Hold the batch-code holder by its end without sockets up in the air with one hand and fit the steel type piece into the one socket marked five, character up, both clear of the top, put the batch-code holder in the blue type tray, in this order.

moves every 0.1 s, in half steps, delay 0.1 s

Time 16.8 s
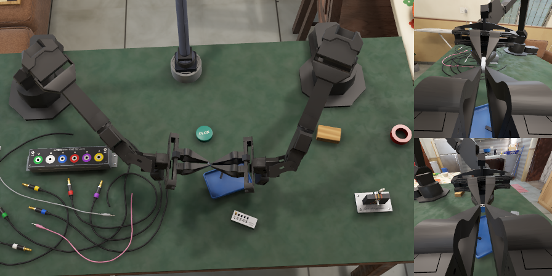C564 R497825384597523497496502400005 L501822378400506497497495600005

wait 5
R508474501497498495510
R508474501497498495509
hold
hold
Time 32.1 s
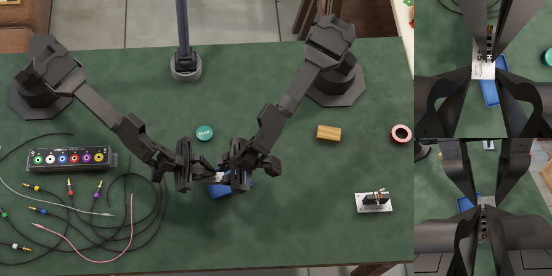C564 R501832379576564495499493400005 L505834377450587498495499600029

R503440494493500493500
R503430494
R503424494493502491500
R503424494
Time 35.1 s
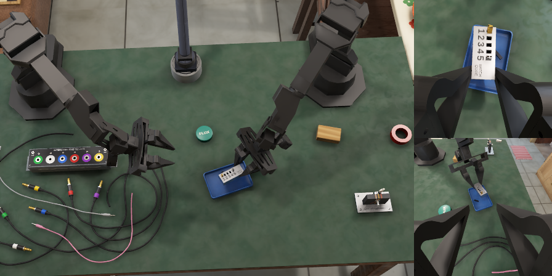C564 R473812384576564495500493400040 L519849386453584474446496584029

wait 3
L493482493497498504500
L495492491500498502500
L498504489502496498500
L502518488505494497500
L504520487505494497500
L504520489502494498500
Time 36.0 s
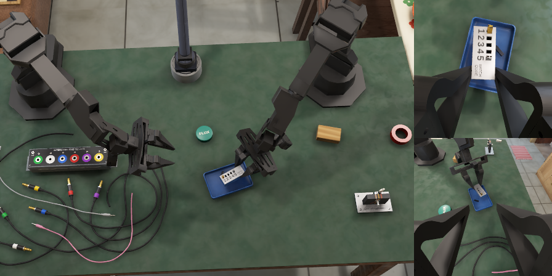C564 R473812384576564495500493400040 L520854387456587477444494583029

L504518489502496500500
L504516490500496500500
L501510492
L501502492
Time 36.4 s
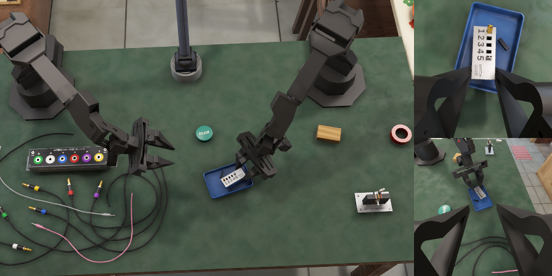C564 R473812384576564495500493400040 L520858387457588478443493582029

hold
hold
L501494494498500502510
hold
hold
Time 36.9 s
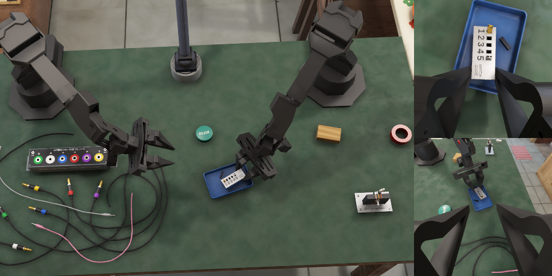C564 R473812384576564495500493400040 L520858387457587478443493582036

L501494494
L501490494
L498468489495498503500
L496442485493498505500
L500408486491498507500
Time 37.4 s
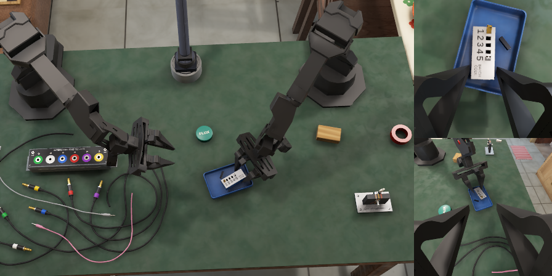C564 R473812384576564495500493400040 L521859387457588478443493582039

L504378487
L514358490
L525352496
L530356501
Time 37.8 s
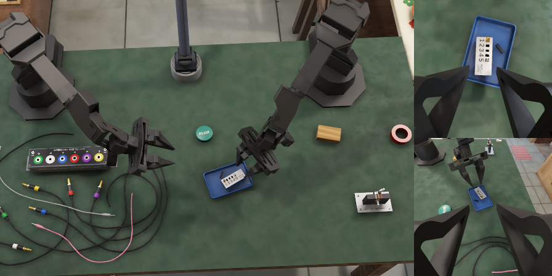C564 R473812384576564495500493400040 L522845388457587477443493582039

L531366507
L523392506
L514418502
L505442495
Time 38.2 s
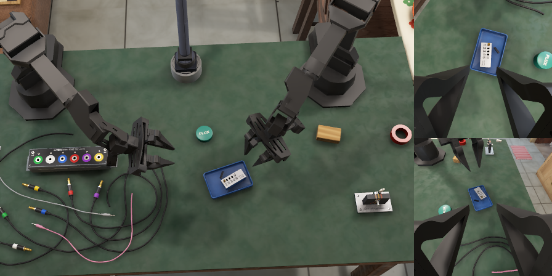C564 R473812384576564495500493400040 L527829390456587477443493582039

hold
hold
hold
hold
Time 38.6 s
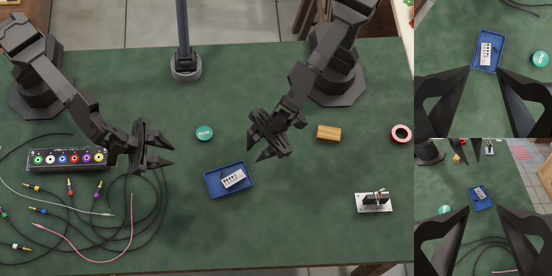C564 R473812384576564495500493400040 L528828391457587477444493582039

hold
hold
hold
hold
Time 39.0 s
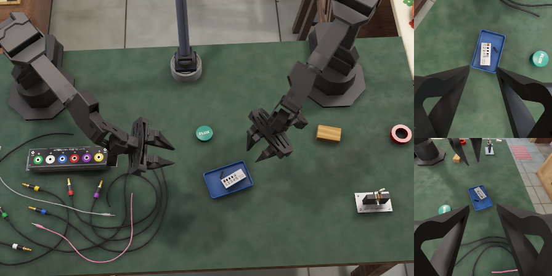C564 R473812384576564495500493400040 L528828391457587477444493582039

hold
hold
hold
hold
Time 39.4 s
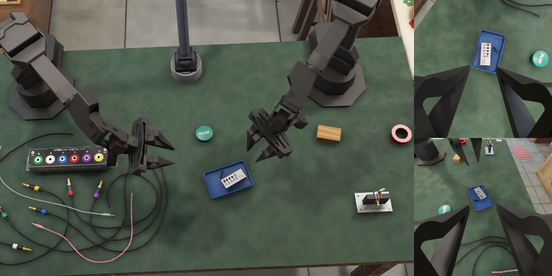C564 R473812384576564495500493400040 L528828391457587477444493582039

done
